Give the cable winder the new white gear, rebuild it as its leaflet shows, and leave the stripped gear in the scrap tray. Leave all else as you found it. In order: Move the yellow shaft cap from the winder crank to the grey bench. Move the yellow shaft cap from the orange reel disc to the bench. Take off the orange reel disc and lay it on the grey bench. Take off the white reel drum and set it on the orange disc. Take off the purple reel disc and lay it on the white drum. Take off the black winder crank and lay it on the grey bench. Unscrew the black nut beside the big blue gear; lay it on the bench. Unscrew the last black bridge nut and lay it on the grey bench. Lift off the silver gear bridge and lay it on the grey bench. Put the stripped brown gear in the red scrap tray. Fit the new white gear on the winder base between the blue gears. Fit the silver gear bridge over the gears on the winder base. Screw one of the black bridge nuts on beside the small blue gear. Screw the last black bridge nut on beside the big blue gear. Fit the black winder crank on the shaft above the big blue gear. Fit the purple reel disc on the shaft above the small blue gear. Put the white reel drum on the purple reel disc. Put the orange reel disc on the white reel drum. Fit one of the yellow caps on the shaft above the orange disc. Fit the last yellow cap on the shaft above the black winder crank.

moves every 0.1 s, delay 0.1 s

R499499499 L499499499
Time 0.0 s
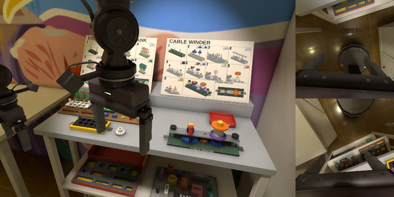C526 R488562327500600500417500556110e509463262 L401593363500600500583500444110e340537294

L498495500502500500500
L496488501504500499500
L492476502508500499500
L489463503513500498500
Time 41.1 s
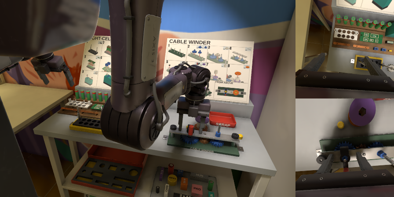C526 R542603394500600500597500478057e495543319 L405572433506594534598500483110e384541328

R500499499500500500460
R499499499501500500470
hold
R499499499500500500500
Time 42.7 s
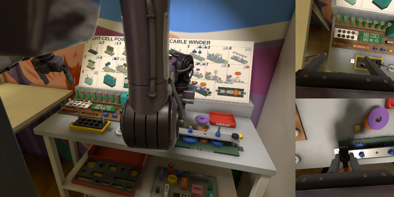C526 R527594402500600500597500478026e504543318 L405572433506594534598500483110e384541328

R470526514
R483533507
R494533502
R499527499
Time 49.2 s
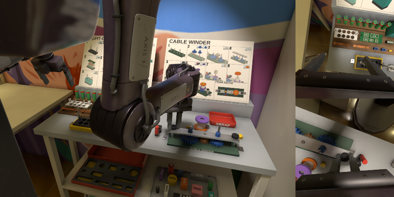C526 R527602397500600500405500469022e491543320 L405571433506594534598500483110e384541328

R499500501500442500500
R499500501500442500500e503501507
R499500500501442500500e503501499
R499500500501442500500e502501499
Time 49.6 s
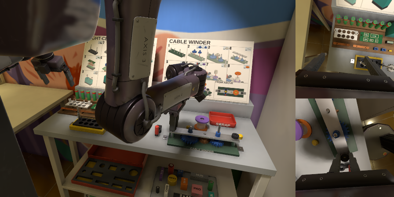C526 R527602397500600500465500406022e492544325 L406572433506594534598500483110e384541328

R499500500500442500500e502500499
R499500500500442500500e502500499
R499501500500449500500e501500499
R499501500500461500500
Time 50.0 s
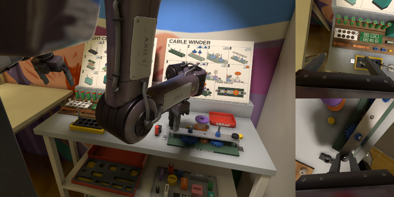C526 R527602397500600500552500415022e492544324 L405571433506594534598500483110e384541328

R499501499500476500500e501500500
R499501499500490500500
hold
R499501499500500500500
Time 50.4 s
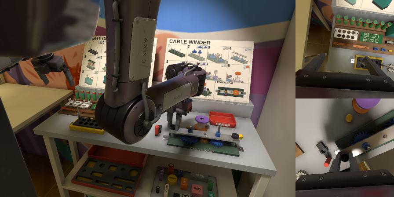C526 R527602397500600500582500442022e492544325 L405572433506594534598500483110e384541328

hold
R499501499500501500510
hold
hold
hold
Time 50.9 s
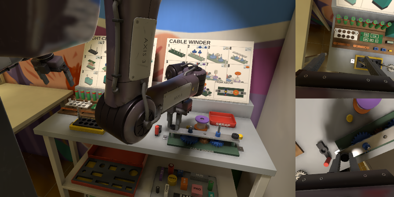C526 R527602397500600500582500443022e492544325 L405571433506594534598500483110e384541328

hold
hold
R500499499500507500500
R500499500500519500500
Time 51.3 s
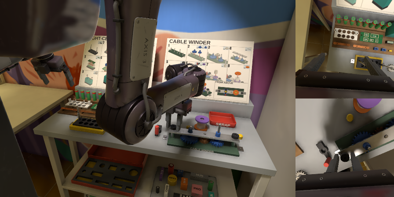C526 R527602397500600500582500442032e492544324 L405572433506594534598500483110e384542328

R500499500500534500500
R500499499501548500500
R499499499501555500500
R500499499500557500500
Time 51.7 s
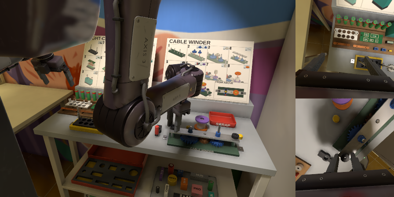C526 R527602397500600500544500410032e491544321 L405572433506594534598500483110e384541328

R500499499500558500500
R500500499500558500500
R500500499500558500500
R500499499500558499500
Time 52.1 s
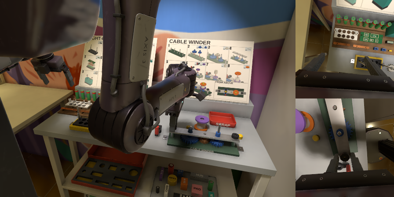C526 R527602397500600500458500409032e491543317 L405572433506594534598500483110e384541328

R500499500500558499500
R500500499500557500500
R500500499500557500500
R499499499500558500500
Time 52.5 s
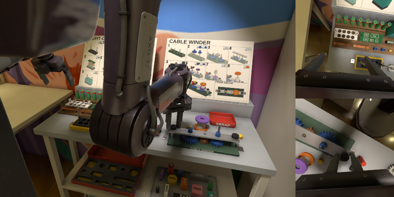C526 R527602397500600500403500476032e492543314 L405571433506594534598500483110e384541328

R500499499500558500500
R500500499500558500500
R500500500500558500500
R500499500500558500500
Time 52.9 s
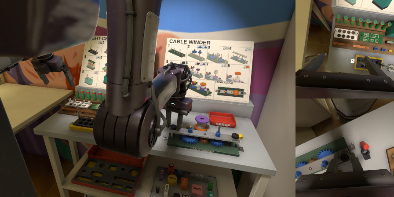C526 R527602397500600500421500561032e494543313 L405572433506594534598500483110e384541328

R500499499500558500500
R500500499500557499500
R500500499500557499500
R500499499500558500500
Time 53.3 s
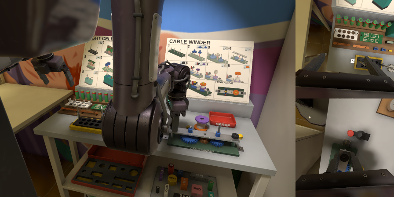C526 R527602397500600500499500600032e497543315 L405572433506594534598500483110e384541328

R499499499500558500500
R500499499500558500500
R500500499500558500500
R500500499500558500500e504500509
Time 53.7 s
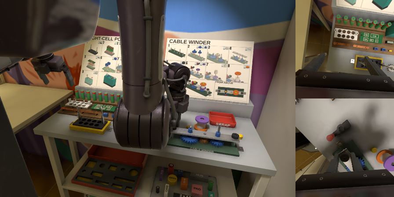C526 R527602397500600500577500563032e501544319 L405572433506594534598500483110e384541328

R500499499500557500500e501500503
R499499499500557500500e501500501
R500499499500552500500e501500500
R500500499500540500500
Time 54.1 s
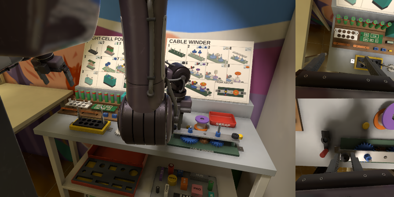C526 R527602397500600500598500480032e502544320 L405572433506594534598500483110e384541328

R500500499500525500500
R500499500500510500500
hold
hold
